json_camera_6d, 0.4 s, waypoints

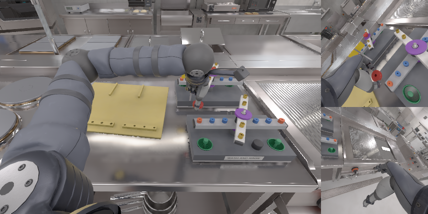R 516 113 97, 0 77 64, 66 -48 58, 96, tips 15 -12 123, 21 106 124, 4 106 125, -13 107 122, -28 104 102. L 133 -16 552, 0 77 63, -33 60 -73, 20, tips 15 -21 124, 15 -67 125, 7 -45 63, -10 -43 56, -22 -42 51. Base. Head 41 39. Camera 500, 0 -77 -64
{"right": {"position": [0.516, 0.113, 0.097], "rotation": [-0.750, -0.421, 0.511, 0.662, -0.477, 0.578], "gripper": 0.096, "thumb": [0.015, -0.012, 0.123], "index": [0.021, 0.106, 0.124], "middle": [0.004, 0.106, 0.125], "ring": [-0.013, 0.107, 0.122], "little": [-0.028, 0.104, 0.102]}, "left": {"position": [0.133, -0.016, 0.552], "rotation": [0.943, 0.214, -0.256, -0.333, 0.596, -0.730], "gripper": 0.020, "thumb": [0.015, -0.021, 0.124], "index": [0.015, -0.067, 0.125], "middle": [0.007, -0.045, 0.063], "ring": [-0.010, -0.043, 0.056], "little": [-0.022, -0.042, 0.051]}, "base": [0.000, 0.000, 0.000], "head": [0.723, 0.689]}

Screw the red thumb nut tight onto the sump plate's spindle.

{"right": {"position": [0.516, 0.114, 0.097], "rotation": [-0.750, -0.421, 0.511, 0.662, -0.477, 0.579], "gripper": 0.096, "thumb": [0.015, -0.012, 0.123], "index": [0.021, 0.106, 0.124], "middle": [0.004, 0.106, 0.125], "ring": [-0.013, 0.107, 0.122], "little": [-0.028, 0.104, 0.102]}, "left": {"position": [0.231, -0.022, 0.517], "rotation": [0.973, 0.151, -0.177, -0.232, 0.613, -0.755], "gripper": 0.004, "thumb": [0.016, -0.034, 0.122], "index": [0.016, -0.054, 0.122], "middle": [0.007, -0.045, 0.063], "ring": [-0.010, -0.043, 0.056], "little": [-0.022, -0.042, 0.051]}, "base": [0.000, 0.000, 0.000], "head": [0.723, 0.689]}
